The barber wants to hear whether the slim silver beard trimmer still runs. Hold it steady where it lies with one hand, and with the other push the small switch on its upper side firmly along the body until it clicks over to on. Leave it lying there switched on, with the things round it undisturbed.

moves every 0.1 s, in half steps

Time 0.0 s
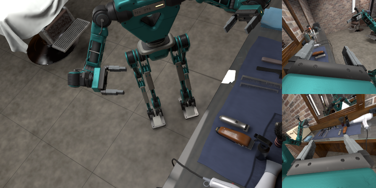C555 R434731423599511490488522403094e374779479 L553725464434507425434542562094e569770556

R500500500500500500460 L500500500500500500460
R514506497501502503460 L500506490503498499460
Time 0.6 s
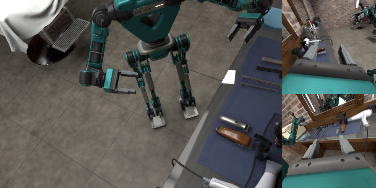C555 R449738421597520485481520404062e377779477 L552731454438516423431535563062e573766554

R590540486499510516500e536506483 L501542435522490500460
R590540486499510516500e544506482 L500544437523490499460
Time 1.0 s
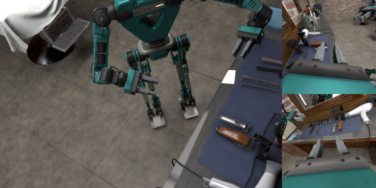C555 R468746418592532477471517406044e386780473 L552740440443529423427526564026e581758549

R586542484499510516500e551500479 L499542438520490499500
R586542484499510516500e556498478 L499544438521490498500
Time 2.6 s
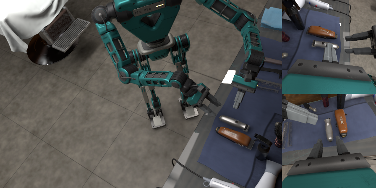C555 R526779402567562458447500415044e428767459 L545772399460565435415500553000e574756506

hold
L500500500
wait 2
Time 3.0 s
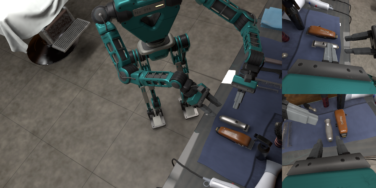C555 R526779402567562458447500415044e428767459 L545772399460565435415500553000e574757506

R504506498 L497502498
R509516494 L495508494
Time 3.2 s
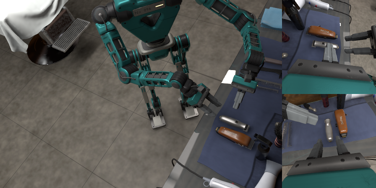C555 R526779402567562458447500415044e428767459 L544773399460565435415500553000e574757506

R517526490 L489512488
R522532486e511484491 L487516484
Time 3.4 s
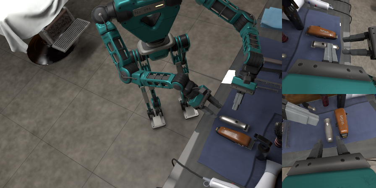C555 R528782401567562458447500415044e430767460 L543774398460565435415500553000e573757504

R524532483e512478489 L484518481
R522530482e517478493 L484520481
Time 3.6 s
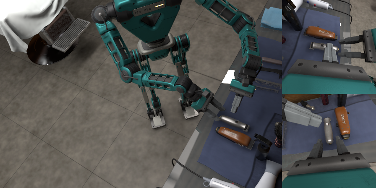C555 R531786399567562458447500415044e431764458 L542776396460565435415500553000e571758503

R522522489e517480493 L485518483
R516514491500500500460e512484494 L490516483
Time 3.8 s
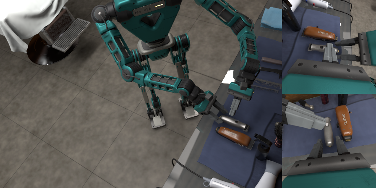C555 R533788398567562458447500415044e433762457 L540778394460565435415500553000e570759501

R507508493500500500460e505490496 L490512486
R503502499500500500460 L492510490
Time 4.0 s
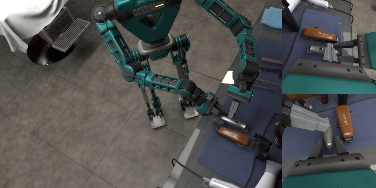C555 R534790397567562458447500415036e434761457 L539780392460565435415500553000e568759500

R502500501498500499464 L496506495
hold
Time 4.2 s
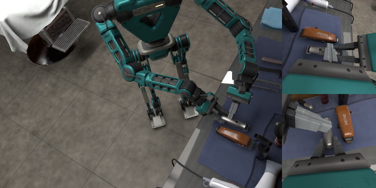C555 R535790397567561458447500415030e434761457 L538780392460565435415500553000e568759499

hold
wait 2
L503508499
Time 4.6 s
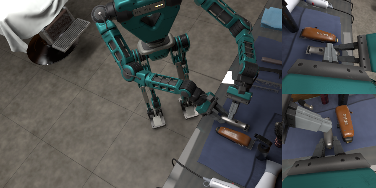C555 R535790397567561458447500415029e434761457 L538780392460565435415500553000e568759499

L506516499500498500500
L504514498
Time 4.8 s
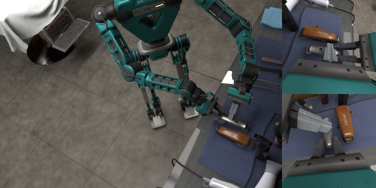C555 R535790397567561458447500415029e434761457 L539782392460565435415500552000e568760499

L505510496
L508506496
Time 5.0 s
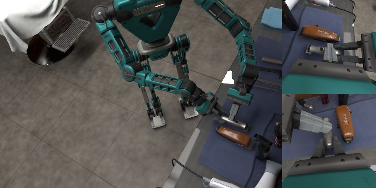C555 R534790397567561458447500415029e434761457 L539783391460564435415500552000e567760499

L511502495
L509500494
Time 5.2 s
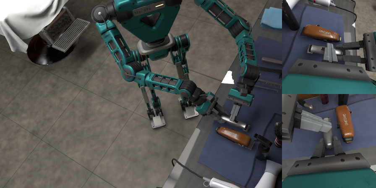C555 R535790397567561458447500415029e434761457 L541784391460565435415500552000e567760499

L509500494
L510498492
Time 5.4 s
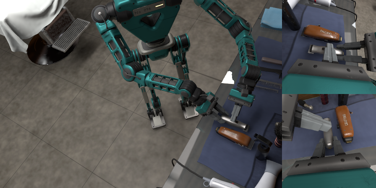C555 R535789397567561458447500415029e434761457 L541784390460565435415500552000e567760499

L509500494
L508500496
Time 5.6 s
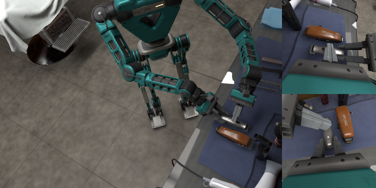C555 R535789397567561458447500415029e434761457 L542784389460565435415500552000e567760498

hold
L504500498
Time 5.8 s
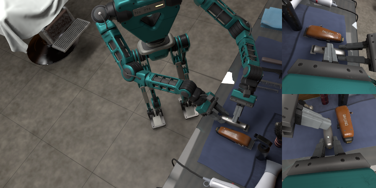C555 R535789397567561458447500415029e434761457 L543784389460565435415500552000e567759498

hold
hold
L502492501
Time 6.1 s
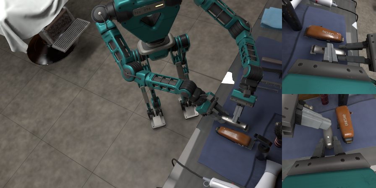C555 R535789397567561458447500415029e434761457 L543784389460565435415499552000e567759498

R497502501502498501514 L499486504
R497502501 L502476508
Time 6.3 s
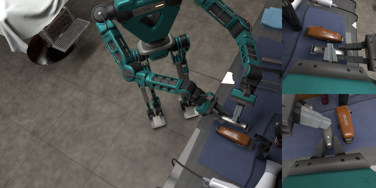C555 R535790397567561458447500415029e434761457 L543782390460564435415500552000e567759498

L505472513
L511466520
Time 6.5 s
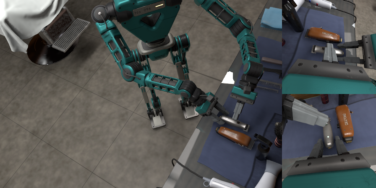C555 R534790397567562459448500415043e434761457 L543779391460564435415500552000e568758499

R499498502 L513462524
R491488506 L515462525
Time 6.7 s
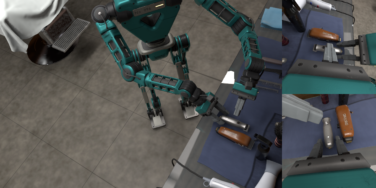C555 R534789397567562459448500415043e434761457 L545775394460565435415500552000e571757501

R479478512 L515464525500500500540
R468462519 L516464526500500500540
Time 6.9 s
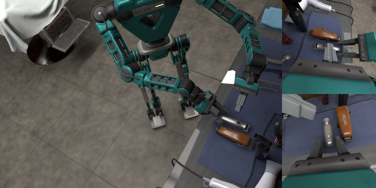C555 R532787398567562459448500415043e431762456 L546771396460564435414500552000e573756503

R459448525 L516464526500500500540
R457440526 L515466525500502500540
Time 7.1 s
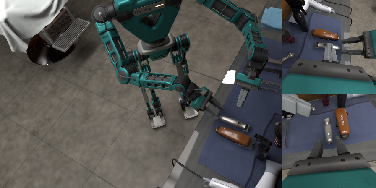C555 R528781401567561459447500415043e426763455 L548767399461564434414500552000e575754505

R460438526 L511470522500502500540
R469446520 L509478518500500500540
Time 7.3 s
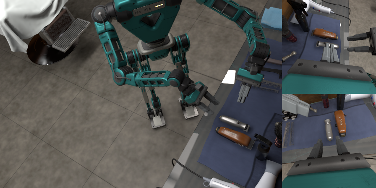C555 R523775404567561458448500415043e422764454 L550763402460564435415500552008e576753507

R479458512 L505484513499500502536
R489478505
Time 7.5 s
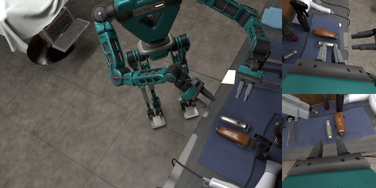C555 R521770405567561459448500415043e420763453 L550761403460564434415500552026e577753508

R496494502 L502498501
hold
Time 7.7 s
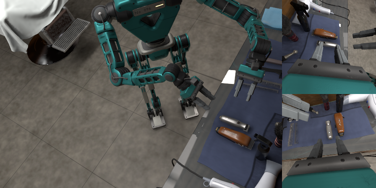C555 R520769406567561459448500415043e419763453 L551761404460564434415500552044e577753508

hold
hold
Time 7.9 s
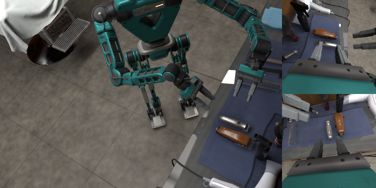C555 R520769406567561459448500415043e419763453 L551761404460564434415500552044e578753508

hold
hold
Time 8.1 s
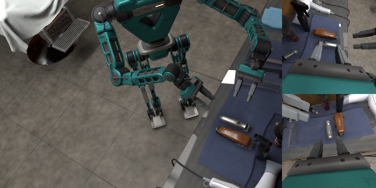C555 R520769406567562459448500415043e419763453 L551761404460564434415500552044e577753508

hold
hold
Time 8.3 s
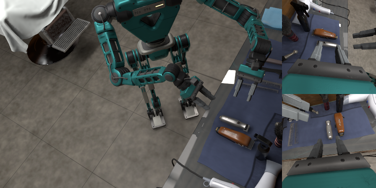C555 R520769406567562459448500415043e419763453 L551761403460564434415500552044e577753508

hold
hold
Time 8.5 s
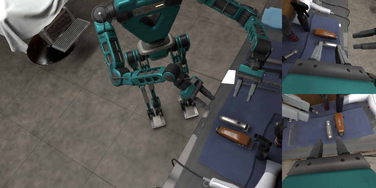C555 R520769406567562459448500415043e419763453 L551761403460564434415500552044e577753508

done
